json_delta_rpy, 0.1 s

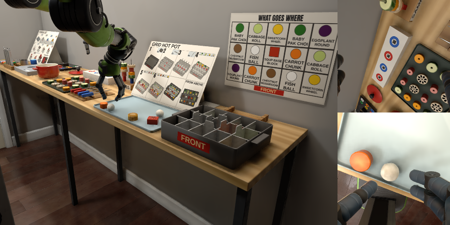R 446 -23 69, -1 -1 -100, 25 -97 1, 43, tips 0 -31 146, 12 29 147, -12 29 147. L 706 294 252, 53 10 -84, -84 -5 -54, 126, tips 0 75 145, 12 -74 147, -12 -74 147. Base. Camera -323 -709 369, 83 44 -35, 48 -88 1

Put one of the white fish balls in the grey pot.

{}
